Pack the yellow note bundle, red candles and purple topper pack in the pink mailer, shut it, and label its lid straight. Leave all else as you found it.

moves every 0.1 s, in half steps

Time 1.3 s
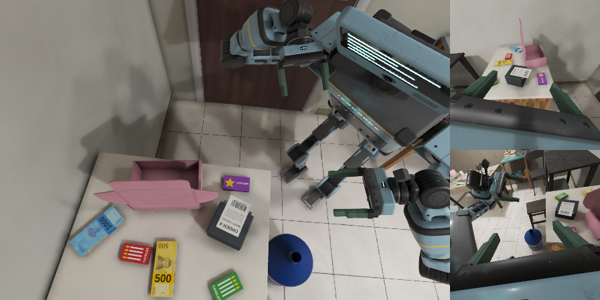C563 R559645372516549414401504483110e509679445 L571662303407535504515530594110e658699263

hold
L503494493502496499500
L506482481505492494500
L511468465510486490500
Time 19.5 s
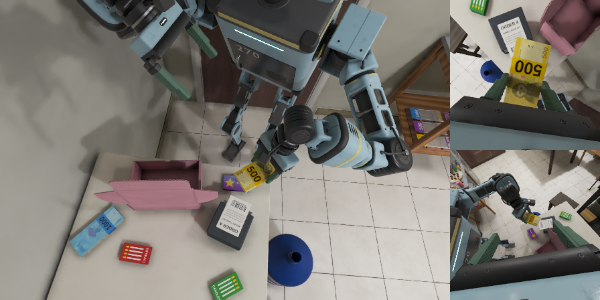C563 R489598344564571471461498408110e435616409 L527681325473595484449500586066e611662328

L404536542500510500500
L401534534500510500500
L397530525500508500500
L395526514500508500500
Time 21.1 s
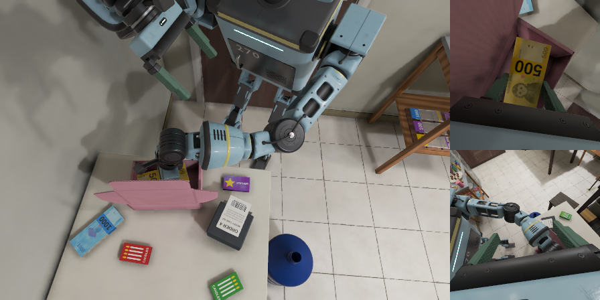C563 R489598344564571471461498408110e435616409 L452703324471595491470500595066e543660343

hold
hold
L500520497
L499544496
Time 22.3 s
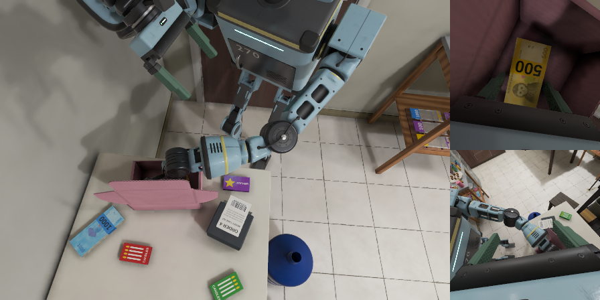C563 R489598344564571471461498408110e435616409 L452727322471595491471500596081e541669348

hold
hold
hold
L500478500
L500450500498500501500
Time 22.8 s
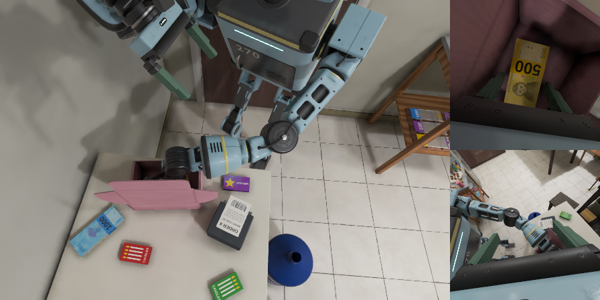C563 R489598344564571471461498408110e435616409 L451724323470595491471500596082e542669348

L504422499491504504500
L512408499482510506493
L529416506476514508500
L547434513474516509500
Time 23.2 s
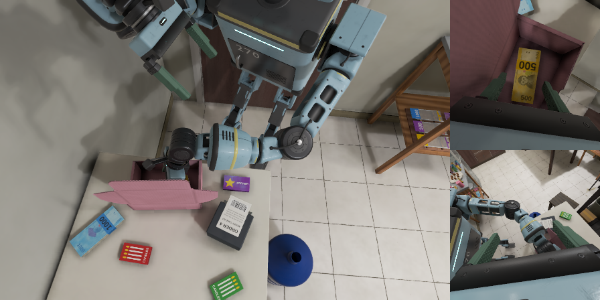C563 R489598344564571471461498408110e435616409 L456706323464591480478512597075e549664340

L566452519474516509500
L579460524473516510500e592514461
L589470527473516510500e598516469
L596474527471518511500e605510471
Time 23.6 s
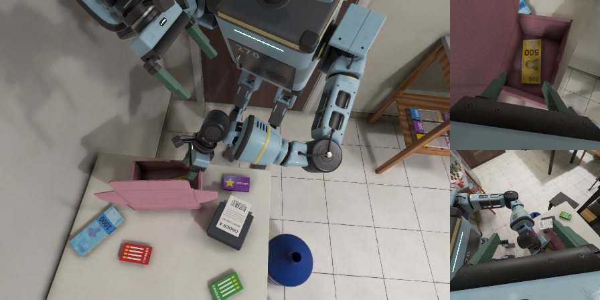C563 R489598344564571471461498408110e435616409 L473697329454582467488531594075e569666331

L597482521474518511500
L596498517485516511500
L590508509501514514500
L587520504518514514500
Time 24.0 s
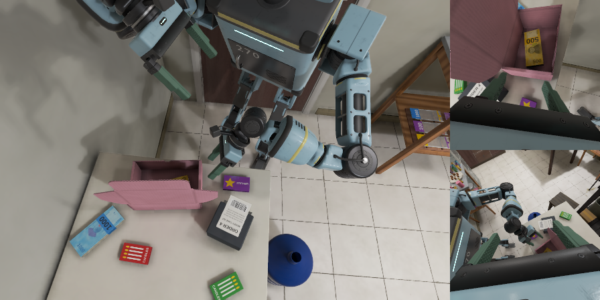C563 R489598344564571471461498408110e435616409 L493697332442575467495537593075e594668328

L586532500531514515500
L583538495533514515500
L580544492533514515500e626484535
L576542489533514515500
